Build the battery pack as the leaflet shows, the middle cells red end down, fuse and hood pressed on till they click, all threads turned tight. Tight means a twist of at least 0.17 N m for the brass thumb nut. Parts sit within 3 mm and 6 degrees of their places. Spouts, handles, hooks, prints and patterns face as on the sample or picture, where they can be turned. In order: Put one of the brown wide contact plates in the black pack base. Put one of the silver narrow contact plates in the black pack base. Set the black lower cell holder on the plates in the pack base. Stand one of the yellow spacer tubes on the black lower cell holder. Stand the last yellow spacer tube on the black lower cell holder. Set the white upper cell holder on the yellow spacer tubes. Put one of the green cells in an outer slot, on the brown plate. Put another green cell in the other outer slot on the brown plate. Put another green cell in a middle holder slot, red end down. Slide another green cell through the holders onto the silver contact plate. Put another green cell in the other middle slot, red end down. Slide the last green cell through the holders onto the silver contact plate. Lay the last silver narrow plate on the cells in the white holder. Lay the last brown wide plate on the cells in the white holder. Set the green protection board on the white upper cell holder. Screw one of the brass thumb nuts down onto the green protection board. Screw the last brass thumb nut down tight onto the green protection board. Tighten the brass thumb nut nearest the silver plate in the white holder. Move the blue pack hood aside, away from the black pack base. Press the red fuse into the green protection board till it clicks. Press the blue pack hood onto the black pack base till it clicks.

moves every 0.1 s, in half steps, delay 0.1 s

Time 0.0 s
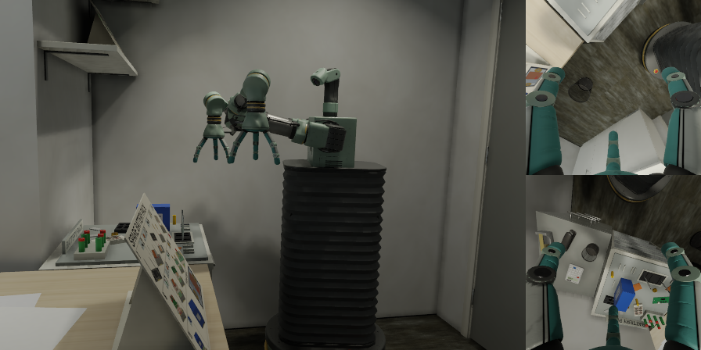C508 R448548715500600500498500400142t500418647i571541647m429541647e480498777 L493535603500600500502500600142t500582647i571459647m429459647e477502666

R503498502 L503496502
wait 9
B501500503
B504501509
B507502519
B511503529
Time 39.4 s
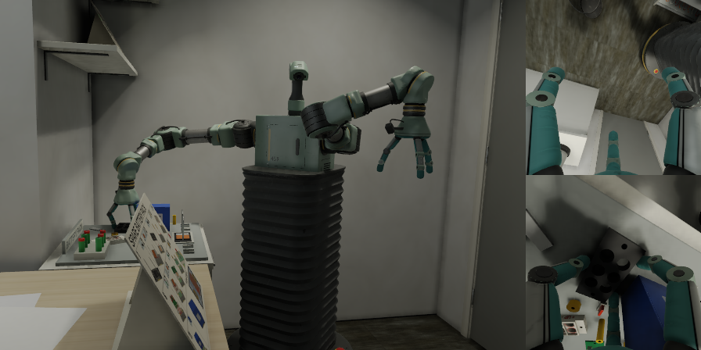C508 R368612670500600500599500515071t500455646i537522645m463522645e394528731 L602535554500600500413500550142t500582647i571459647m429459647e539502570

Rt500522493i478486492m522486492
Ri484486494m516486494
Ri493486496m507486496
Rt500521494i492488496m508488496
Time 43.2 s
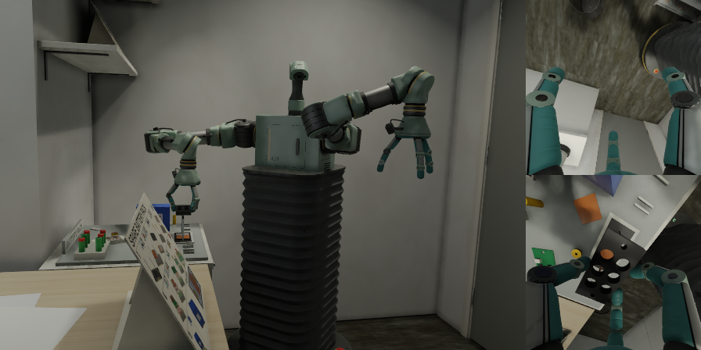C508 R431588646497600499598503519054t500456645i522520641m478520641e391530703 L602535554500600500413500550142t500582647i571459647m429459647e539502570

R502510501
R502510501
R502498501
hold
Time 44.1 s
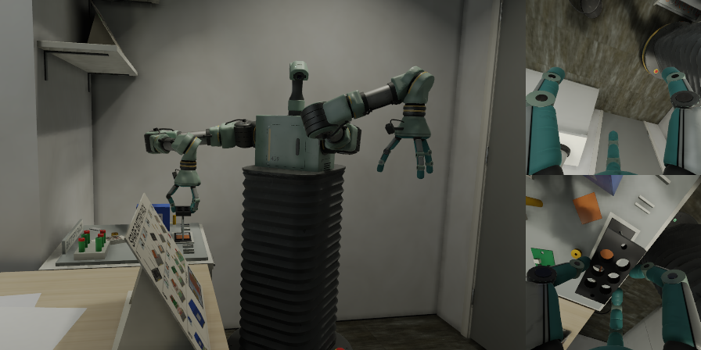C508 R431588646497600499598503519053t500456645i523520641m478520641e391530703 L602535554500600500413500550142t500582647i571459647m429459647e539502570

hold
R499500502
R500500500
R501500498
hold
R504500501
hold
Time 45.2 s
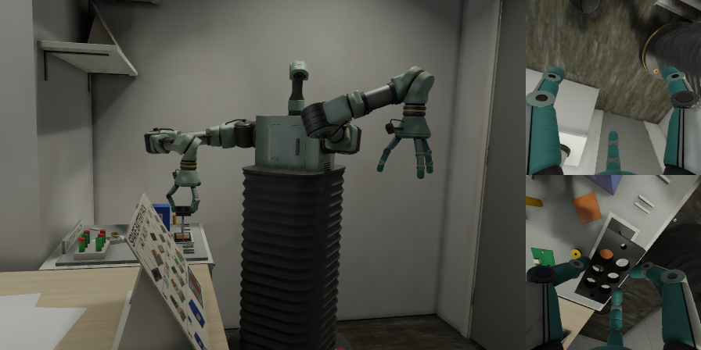C508 R431588646497600499598503519053t500456645i522520641m477520641e391530702 L602535554500600500413500550142t500582647i571459647m429459647e539502570

R498498503
Ri492489496m508489496
R500498500
R503498500
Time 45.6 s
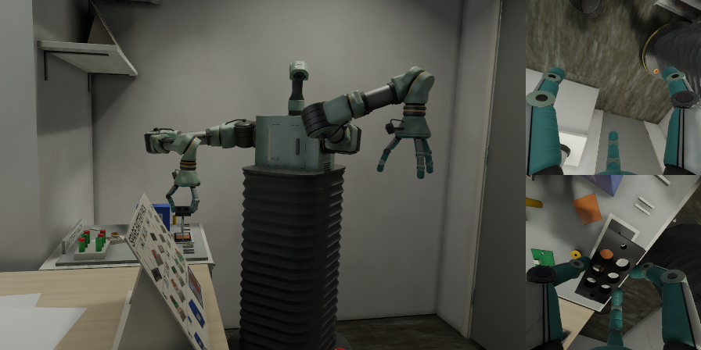C508 R430589646497600499598503519053t500456645i522520641m478520641e391530703 L602535554500600500413500550142t500582647i571459647m429459647e539502570

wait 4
R502498501
R502500501
R502504501
R502510501
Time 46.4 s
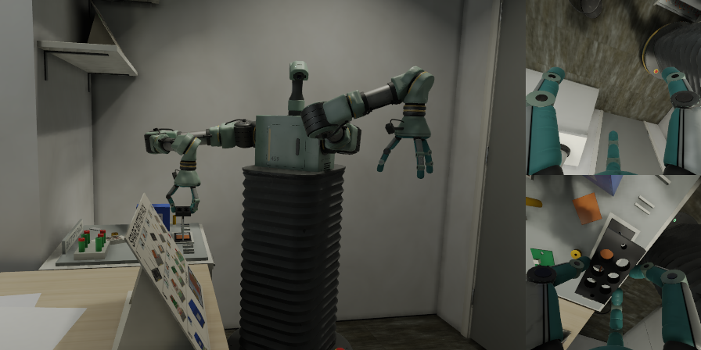C508 R430589646497600499598503519053t500456645i522520641m478520641e391530703 L602535554500600500413500550142t500582647i571459647m429459647e539502570

R502512501
R502514501
R502512501
R502510501
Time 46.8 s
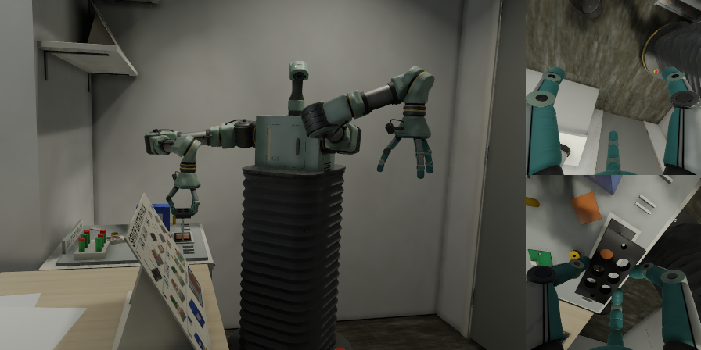C508 R430591646497600499598503519053t500456645i522520641m478520641e391532703 L602535554500600500413500550142t500582647i571459647m429459647e539502570

R502506501
hold
R502498501
hold
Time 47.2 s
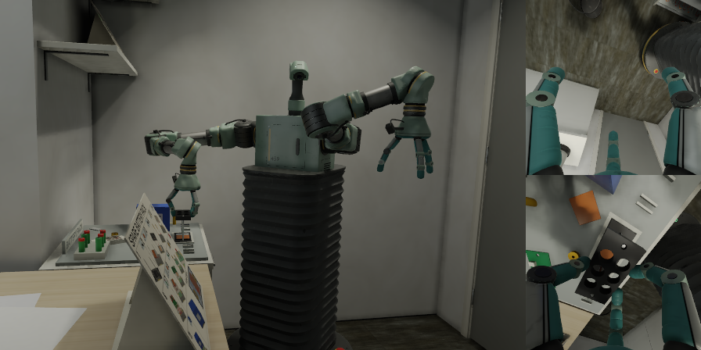C508 R430592646497600499598503519053t500456645i522520641m478520641e391532703 L602535554500600500413500550142t500582647i571459647m429459647e539502570

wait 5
Ri492488496m507487496
hold
R500500500
hold
R501500498
hold
R504498501
hold
hold
R503500502
R502500504
hold
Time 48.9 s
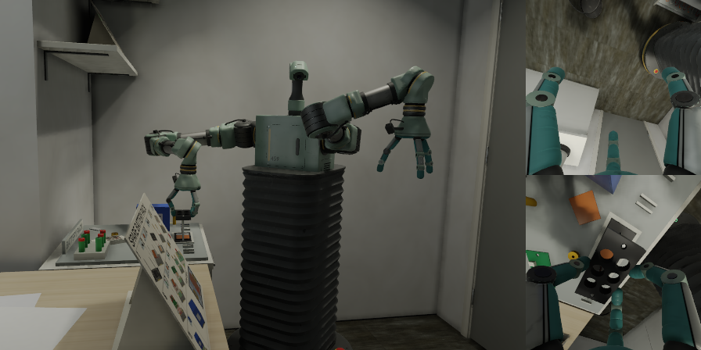C508 R431592646497600499598503519053t500456645i522520641m478520641e391532703 L602535554500600500413500550142t500582647i571459647m429459647e539502570

R499498504
R499498502
hold
R503498500
R503498500m508488496
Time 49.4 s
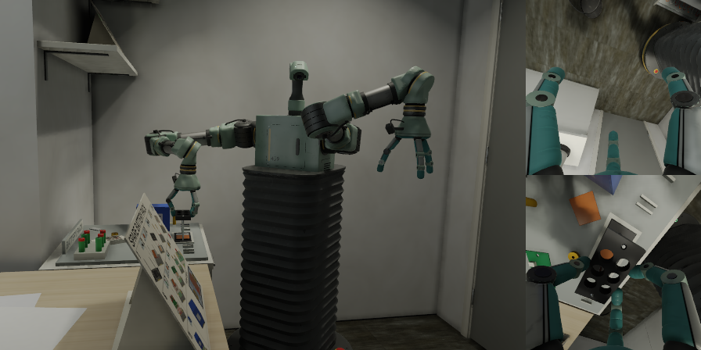C508 R430592646497600499598503519053t500456645i522520641m478520641e391532703 L602535554500600500413500550142t500582647i571459647m429459647e539502570

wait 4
R502498501
hold
hold
R502520501
R502540501
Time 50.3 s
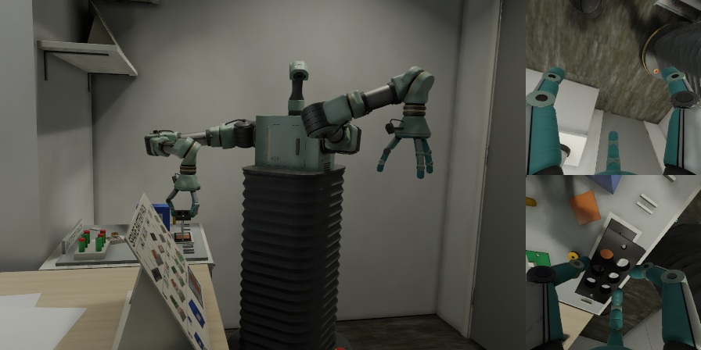C508 R430592646497600499598503519053t500456645i522520641m478520641e391532703 L602535554500600500413500550142t500582647i571459647m429459647e539502570

R502560501
R502566501
R502568501
R502564501
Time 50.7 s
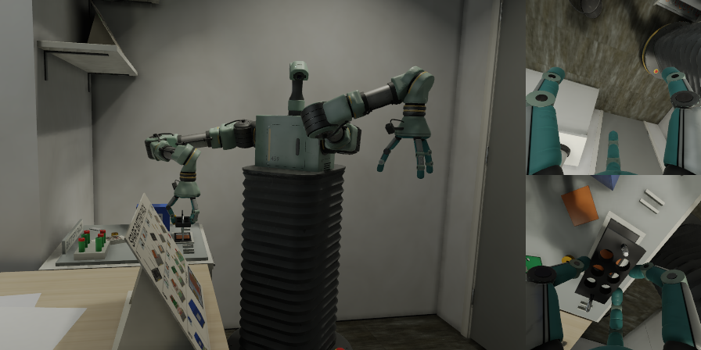C508 R430600646497600500598503519053t500456645i522520641m478520641e392536703 L602535554500600500413500550142t500582647i571459647m429459647e539502570

R503550502
R502532501
R502516501
R502506501t500516496i493492497m507492497
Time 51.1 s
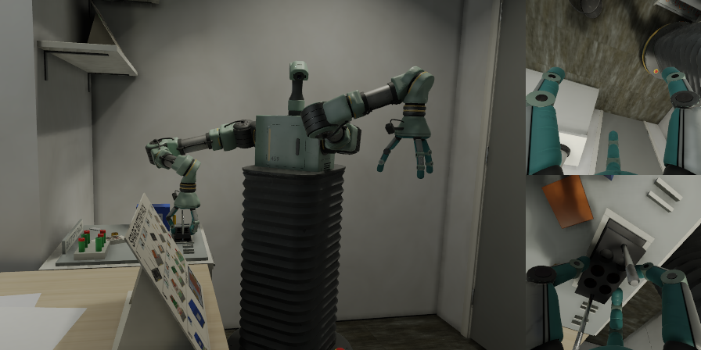C508 R430610646497600499598503519053t500456645i522520641m478520641e393541704 L602535554500600500413500550142t500582647i571459647m429459647e539502570

Rt500506499i498497499m502497499
Rt500499501i500500501m500500501
Rt500498502i502501503m498501503
Rt500497501i503501504m497501504
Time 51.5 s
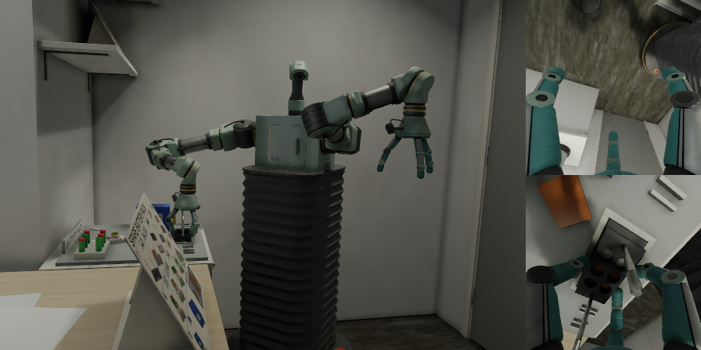C508 R430610646497600499598503519055t500454645i522521642m478521641e393542704 L602535554500600500413500550142t500582647i571459647m429459647e539502570

Rt500497501i504502504m496502504
Ri511502503m489502503
R502498501t500499500i513502501m488502501
Rt500501500i512501500m488501500
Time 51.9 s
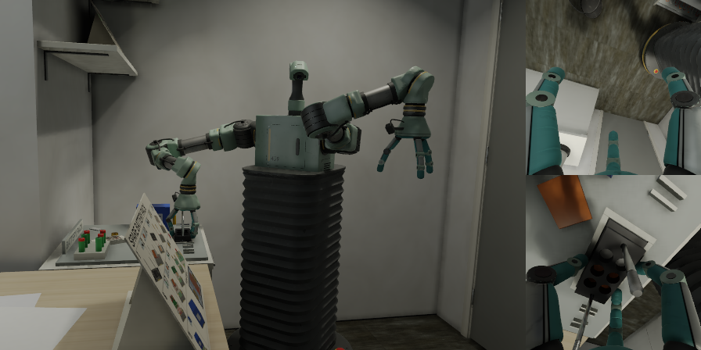C508 R430610646497600499598503519068t500450647i530523647m469523647e393542704 L602535554500600500413500550142t500582647i571459647m429459647e539502570

Ri508501500m492501500
Ri505501500m495501500
hold
Rm498500500
hold
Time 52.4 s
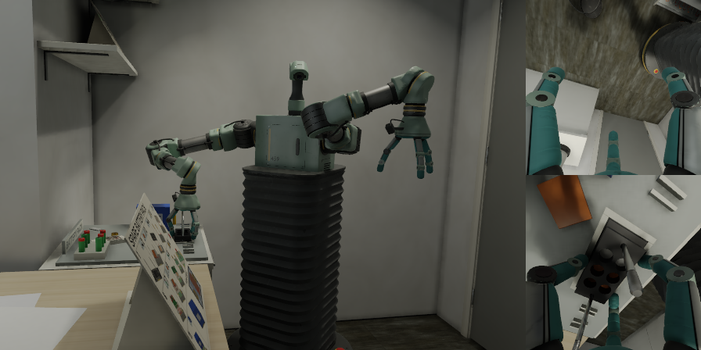C508 R431610646497600499598503519080t500451647i541524647m459524647e393542704 L602535554500600500413500550142t500582647i571459647m429459647e539502570

Ri501500500
R502484501
R502460501
R502424501
R500392500
R493376500t500508495i493496495m507496495
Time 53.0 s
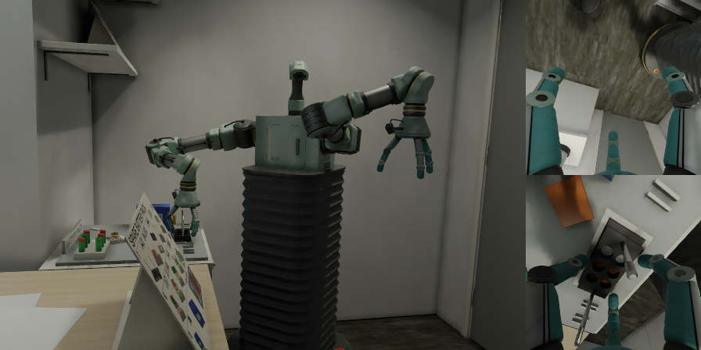C508 R431606646497600499598503519080t500451647i542524647m459524647e392539703 L602535554500600500413500550142t500582647i571459647m429459647e539502570

R478380499t500512491i490494491m510494491
R454406495501502498500t500512490i490494489m511494488
R426440492t500513491i489494491m511494491
R398474486i490494494m510494494
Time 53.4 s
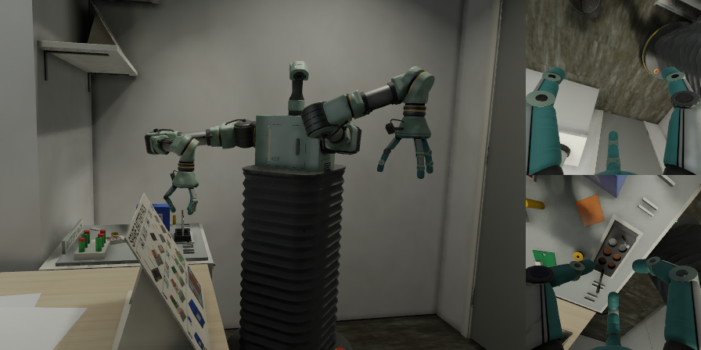C508 R426586645497600499598503519054t500465637i530518637m470517636e391529706 L602535554500600500413500550142t500582647i571459647m429459647e539502570

R375506484500504497500t500506497i491494497m509494498
R359526482m505497499
R350540483501504498500t500503499i495497500m505497500
R356546483501504498500t500505500
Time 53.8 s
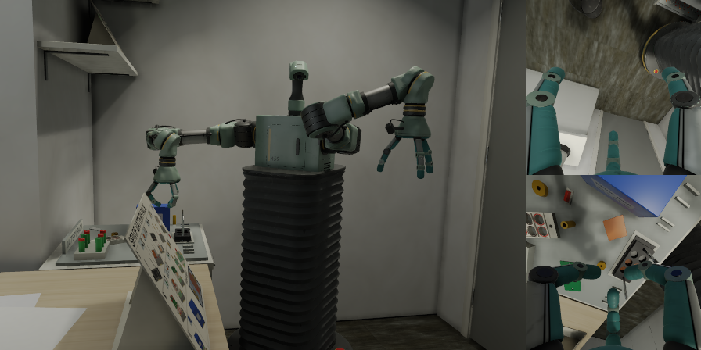C508 R410586643499600500598501518034t500473633i521512633m479512633e391528711 L602535554500600500413500550142t500582647i571459647m429459647e539502570

R372552485t500504500i499500500m501500500
R402554487t500508497i492496495m508496495
R436554492t500502500i499500500m501500500
R465546497t500505498i492495496m508495496
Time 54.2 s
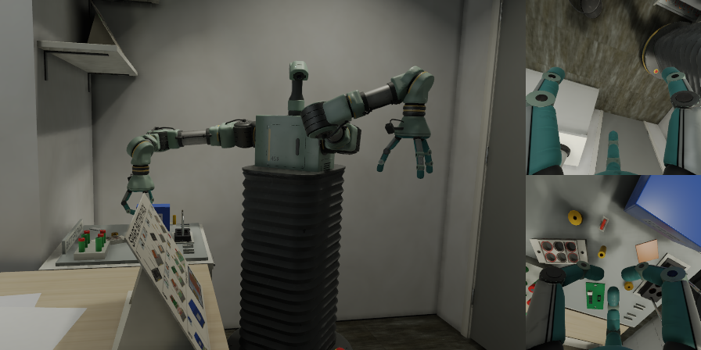C508 R389594640501600500599499516025t500478632i517510632m483510632e391530710 L601535554500600500413500550142t500582647i571459647m429459647e539502570

R486534499t500499501i503501502m497501502
R497518500
R502508501
R503502500
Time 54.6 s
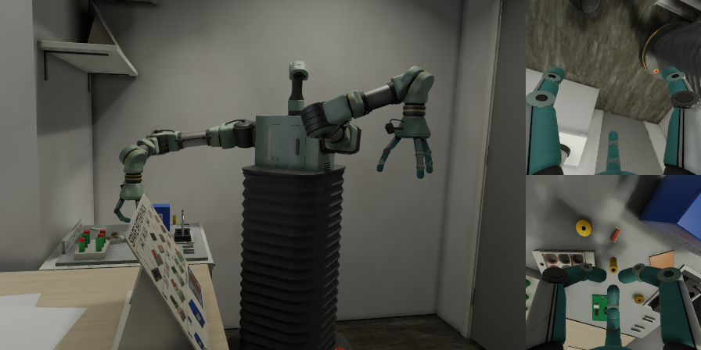C508 R384601640500600500599500516021t500480632i516509632m485509631e391532709 L602535554500600500413500550142t500582647i571459647m429459647e539502570

R503500500
hold
R502498501500502500500
hold
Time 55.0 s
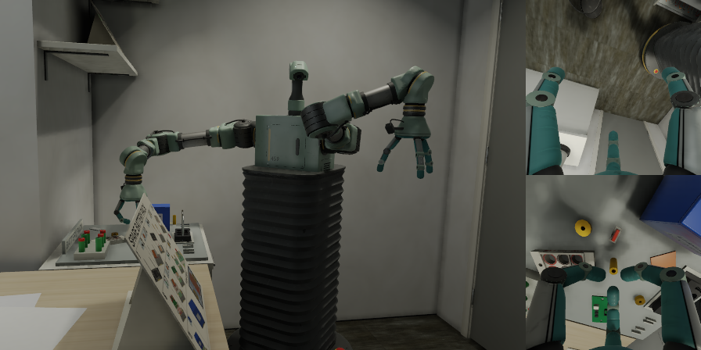C508 R384602639500600500599500516024t500480632i518510632m483510632e391533709 L602535554500600500413500550142t500582647i571459647m429459647e539502570

hold
hold
R502512501e500502493
R503528502e502510491
R503538502e502512491
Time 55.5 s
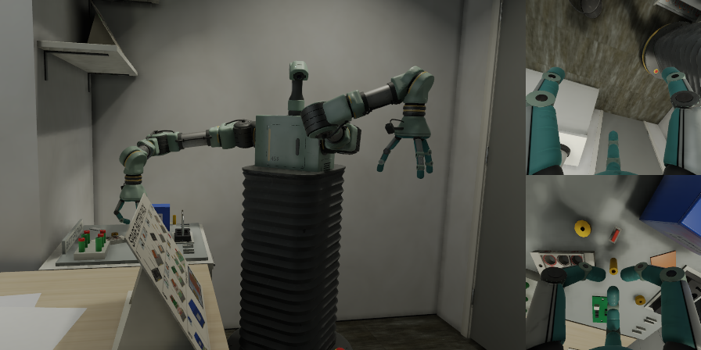C508 R384602640500600500599500515024t500480632i518510632m483510632e391533709 L602535554500600500413500550142t500582647i571459647m429459647e539502570

R503536502t500505500i496498500m503498500
R502524501m504498500
R502512501t500505500i495498500m504498500
Rt500504500i496498500m504498500
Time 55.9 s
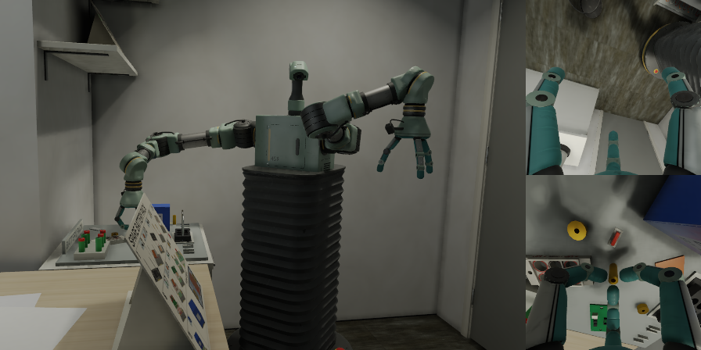C508 R384608640500600500599500515018t500483632i515508633m485508632e391534708 L602535554500600500413500550142t500582647i571459647m429459647e539502570

Rt500504500i496498500m504498500
Rt500501499i497498498m503499498
Rt500502498i495497496m505497496
Rt500503497i493496495m507496495
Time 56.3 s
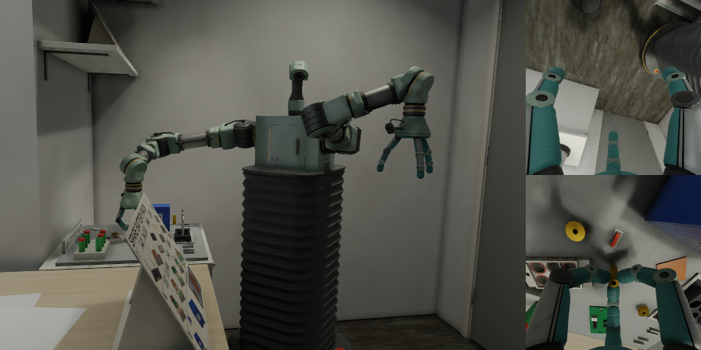C508 R384609640500600500599500515011t500487632i512507633m488507633e391535708 L602535554500600500413500550142t500582647i571459647m429459647e539502570

Ri494497496m506497497
Rm505498497
hold
R510486500
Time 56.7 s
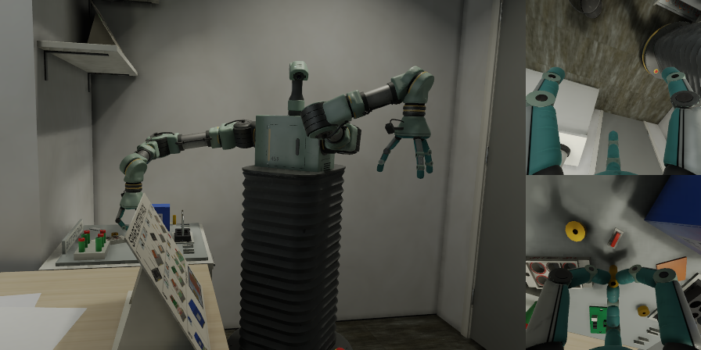C508 R384609640500600500599500515009t500487631i511506632m489506631e391535708 L602535554500600500413500550142t500582647i571459647m429459647e539502570

R524468498500498500500
R549446494
R582430491
R608422488500496500500
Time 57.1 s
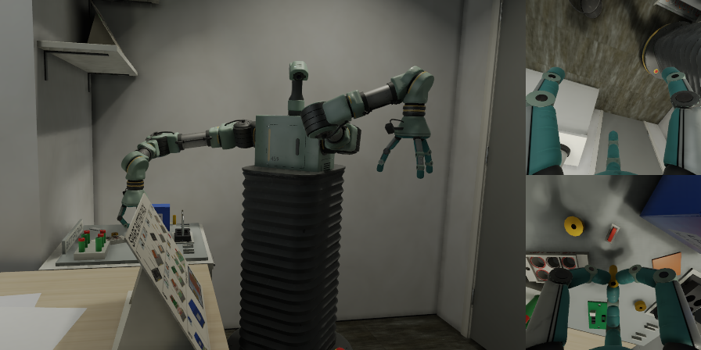C508 R387606639500600500599500516009t500487631i511506632m489506631e391533709 L601535554500600500413500550142t500582647i571459647m429459647e539502570

R628418485
R636418484500496500500
R636420484500496500500
R631426485
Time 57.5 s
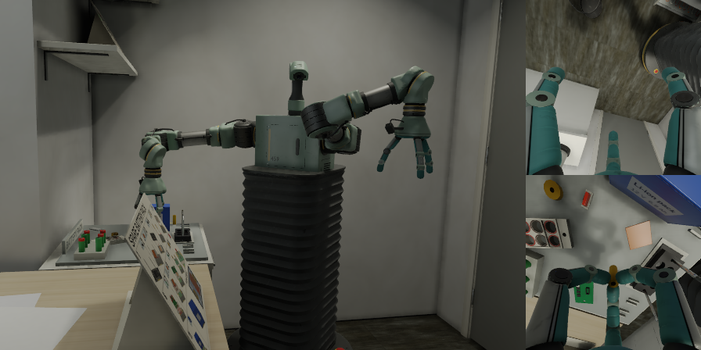C508 R404593637500600500598500517009t500487631i511506632m489506631e391530706 L602535554500600500413500550142t500582647i571459647m429459647e539502570

R618436488501496498500
R599452491501496498500
R576472492
R551490495
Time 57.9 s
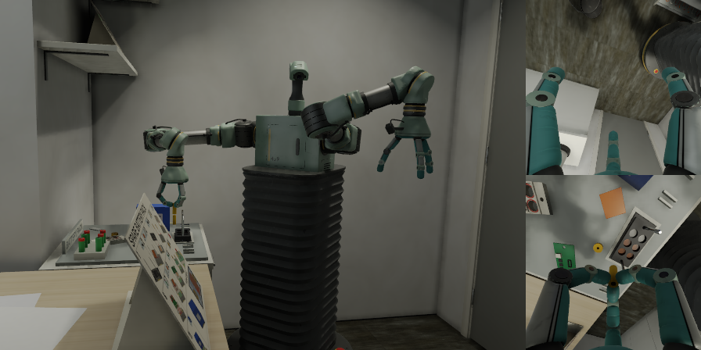C508 R424583634500600500598500519009t500487631i511506632m489506631e391528697 L602535554500600500413500550142t500582647i571459647m429459647e539502570

R528504499
R512508501
R503508502
R502504501
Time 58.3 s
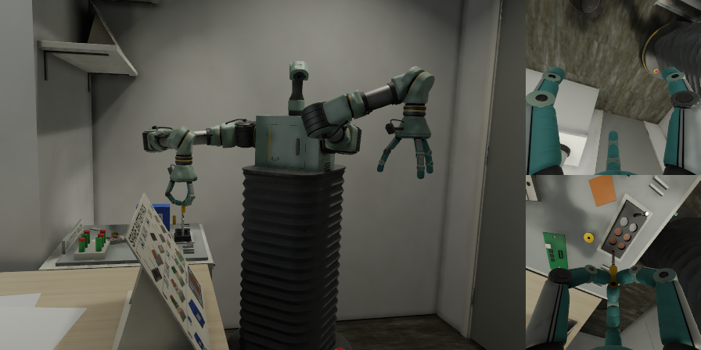C508 R430583634500600500598500520009t500487631i511506632m489506631e392528692 L602535554500600500413500550142t500582647i571459647m429459647e539502570

hold
hold
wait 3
R502500501
R502502501502500501500
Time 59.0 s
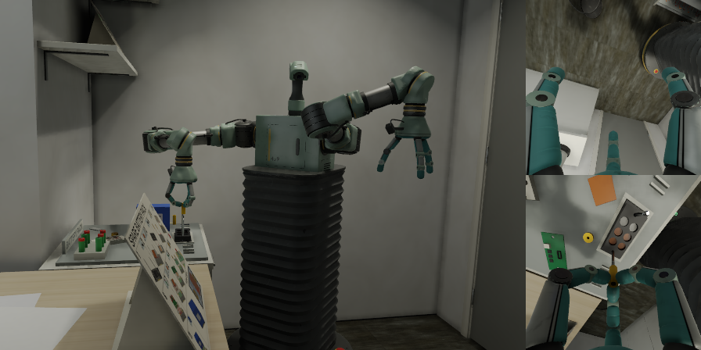C508 R430583634500600500598500520009t500487631i511506632m489506631e392529692 L602535554500600500413500550142t500582647i571459647m429459647e539502570

R502504501
R502504501
R502506501
R502508501i495496496
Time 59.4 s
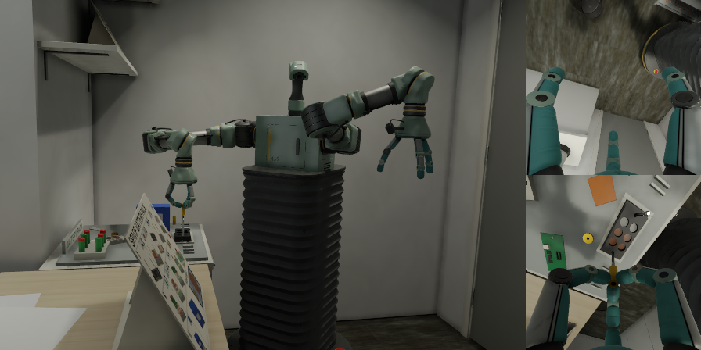C508 R430584634500600501598500520009t500487631i511506632m489506631e392529692 L602535554500600500413500550142t500582647i571459647m429459647e539502570

R500510503
R502510501
R502512501
R502512501
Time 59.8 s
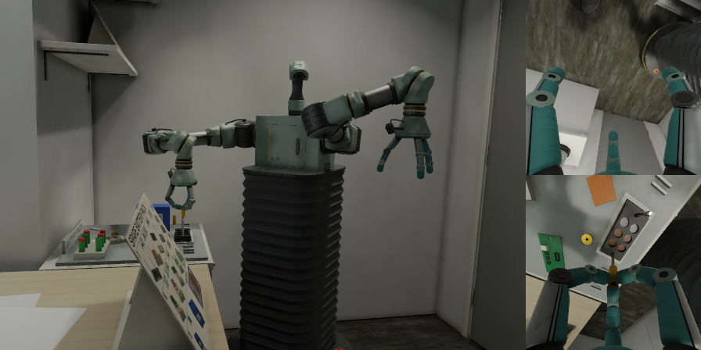C508 R430586634500600501598500520009t500487631i511505631m489506631e392531692 L602535554500600500413500550142t500582647i571459647m429459647e539502570

R502512501
R502512501
R502510501
hold
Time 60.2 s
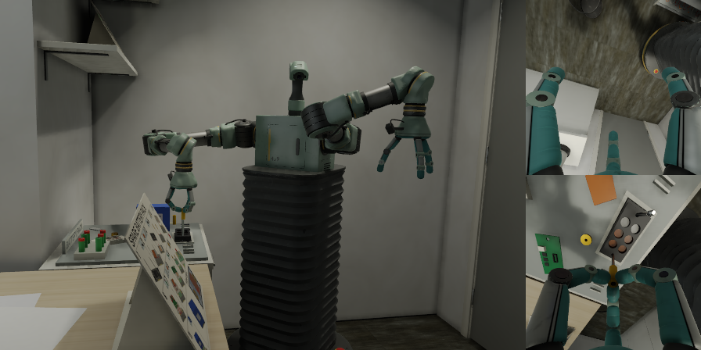C508 R430589634500600501598500520009t500487631i511505631m489506631e392531692 L602535554500600500413500550142t500582647i571459647m429459647e539502570

hold
hold
hold
R500514503m504497497
R500530503
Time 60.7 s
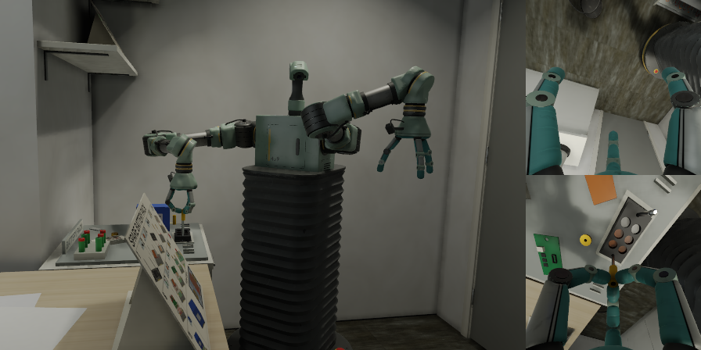C508 R430589633500600501598500520009t500487631i511505631m489506631e392532692 L602535554500600500413500550142t500582647i571459647m429459647e539502570

R500546503
R502552501
R502552501
R502550501
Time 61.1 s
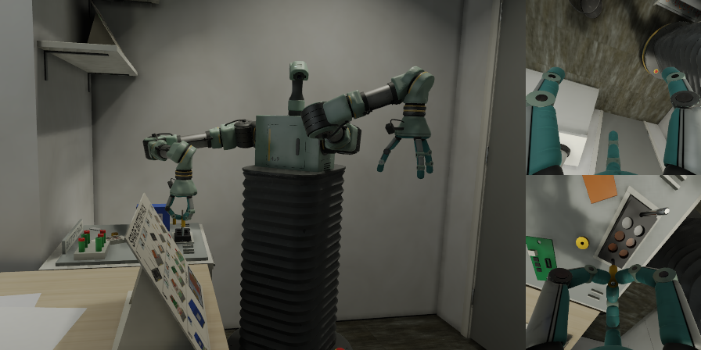C508 R430596634500600501598500520009t500487631i511505631m489505631e392535692 L602535554500600500413500550142t500582647i571459647m429459647e539502570

R502538501
R502526501
R502514501
Ri496498498m503499499
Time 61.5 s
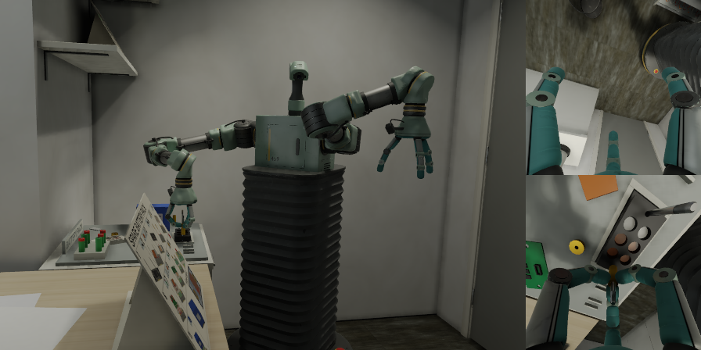C508 R430603634500600501598500520009t500487631i511505631m489505631e393539693 L602535554500600500413500550142t500582647i571459647m429459647e539502570

R502502501t500501499i498499499m501500499
Rt500499500i501500500m499500500
Rt500498500i502501500m498501500
Rt500497500i503501500m497501500
hold
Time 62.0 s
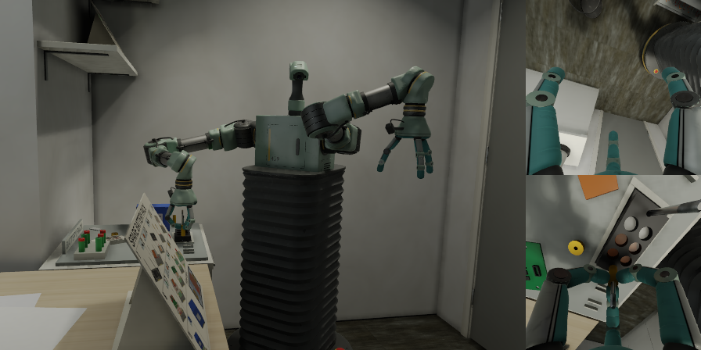C508 R430604634500600501598500520013t500485631i513506632m488506631e393540693 L602535554500600500413500550142t500582647i571459647m429459647e539502570

Ri502501500m498501500
Ri501502500m499502500
Rt500499501m499502501
hold
Rt500499501i501501501m499501501
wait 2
R500478503
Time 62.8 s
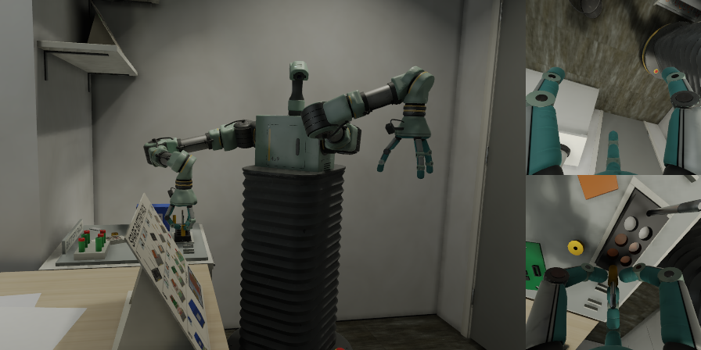C508 R430604634500600501598500520019t500482632i516509632m485508632e393540693 L602535554500600500413500550142t500582647i571459647m429459647e539502570

R500458503
R502430501
R502414501
R502408501498500499500
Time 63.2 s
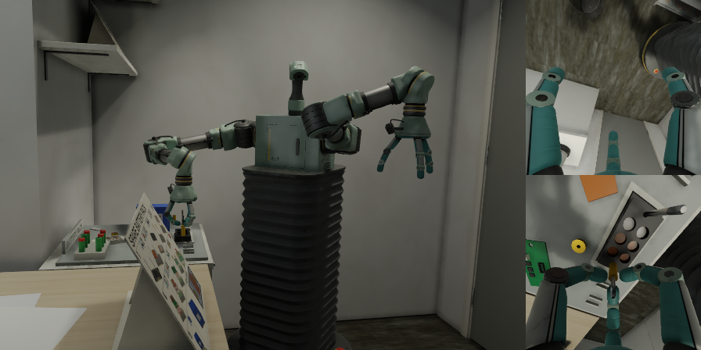C508 R430599634500600501598500520020t500482632i516509633m485509632e393537693 L602535554500600500413500550142t500582647i571459647m429459647e539502570

R502414501
R502440501
R503466502
hold
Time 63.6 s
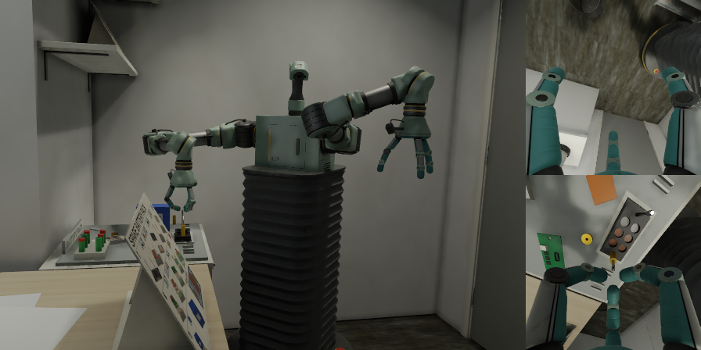C508 R430585634500600500598500520020t500482632i516509633m485509632e392530692 L602535554500600500413500550142t500582647i571459647m429459647e539502570

hold
hold
hold
B504504497
B510511491
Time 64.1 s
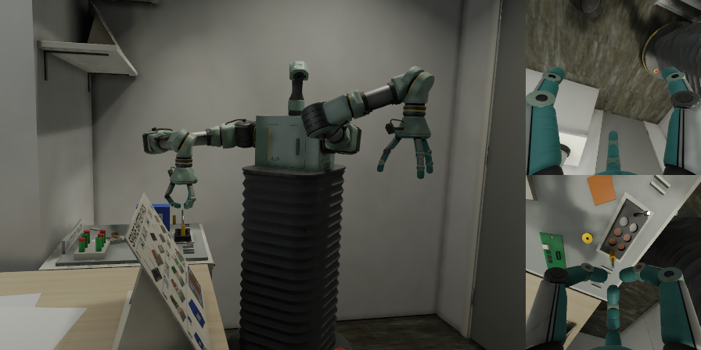C508 R430584634500600500598500520020t500482632i516509633m485509632e392530692 L602535554500600500413500550142t500582647i571459647m429459647e539502570

R501498498 B518519483
B525527476
B532534470
B538541465
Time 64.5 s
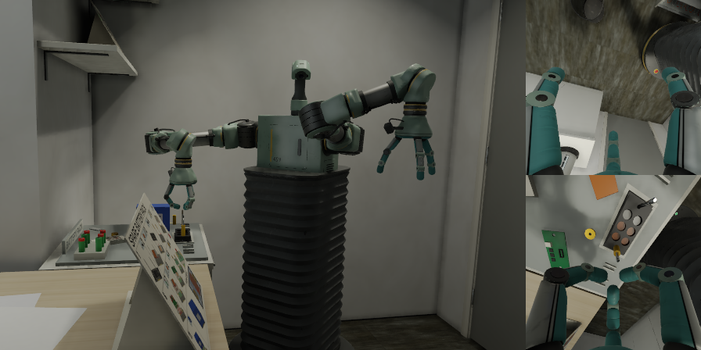C508 R430584629500600500599500515020t500482632i516509633m485509632e395530689 L598535540500600500416500554142t500582647i571459647m429459647e537502561

B543545461
B546549457
B549551455
B551553453
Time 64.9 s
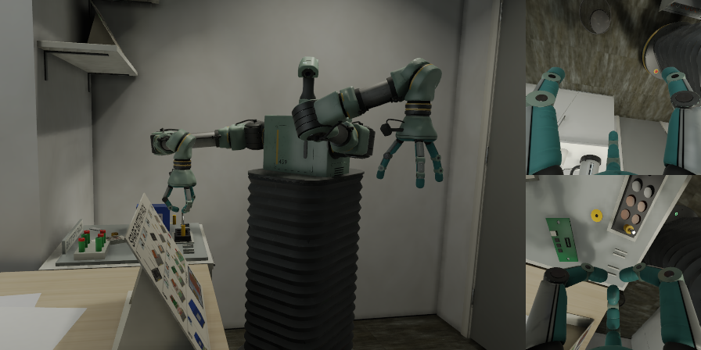C508 R432584616500600500600500504020t500482632i516509633m485509632e402530681 L588535509500600500422500563142t500582647i571459647m429459647e530502538

B552553453
B550552454
B548550456
B544546459
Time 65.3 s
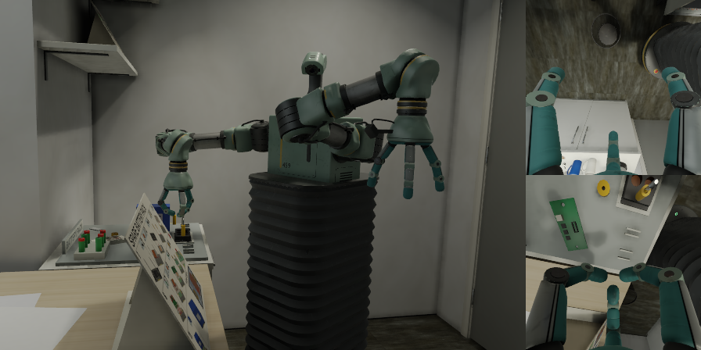C508 R431585601500600500600500491020t500482632i516509633m485509632e410530670 L572536475500600501431500572142t500582647i571459647m429459647e519502512

B540541463
B533535469
B527529475
B520522481
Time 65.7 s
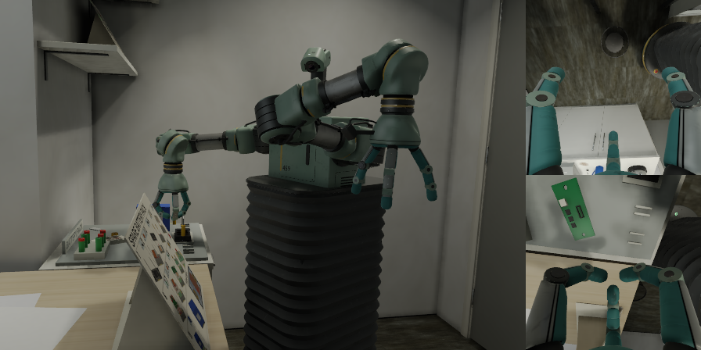C508 R429585589500600501598500480020t500482632i516509633m485509632e416530659 L556536449500600501439500579142t500582647i571459647m429459647e505502489

B513514488
hold
hold
hold
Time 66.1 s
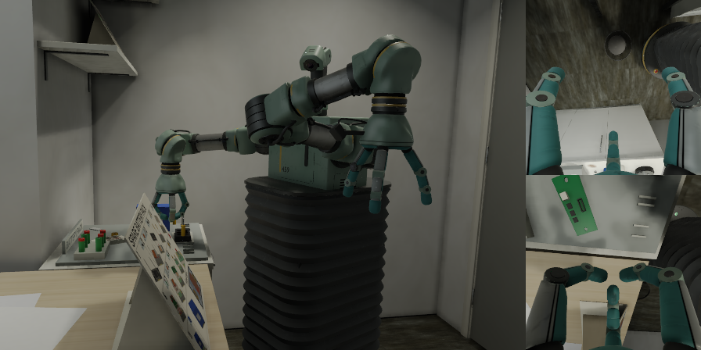C508 R428584587500600500598500478020t500482632i516509633m485509632e417530657 L552536444500600501441500581142t500582647i571459647m429459647e502502485

hold
hold
hold
hold
